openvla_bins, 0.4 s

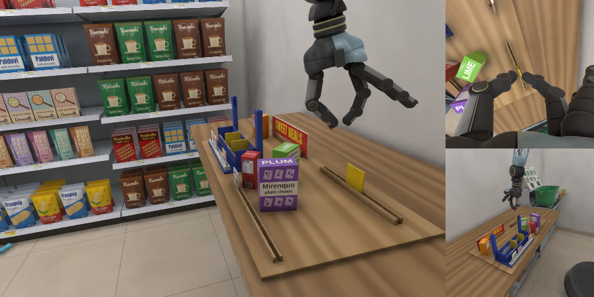R 263 -70 563, 28 89 37, 95 -19 -26, 8, tips 0 -17 176, 30 125 157, 0 15 178, -30 125 157. Camera 1126, -7 -93 -36

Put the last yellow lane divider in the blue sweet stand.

143 169 119 106 60 123 13 128 128 128 128 128 128 128 128 128 128 128 128
